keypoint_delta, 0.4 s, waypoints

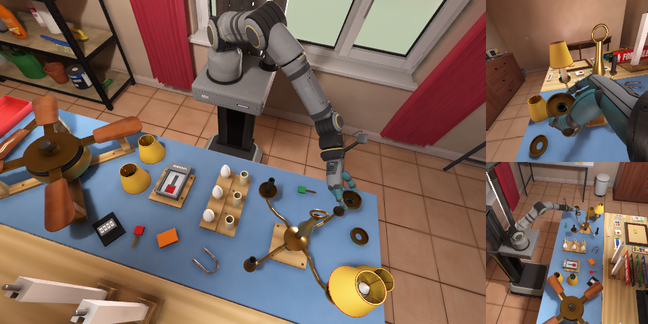R 332 556 258, 63 57 -53, -64 -1 -77, 35, tips 13 7 105, 13 71 106, 5 38 52. Base. Camera 1511, 5 83 55, 100 -6 0

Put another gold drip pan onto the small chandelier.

R505499497483512494502512517t501514499i501487499m500500501 B500500500
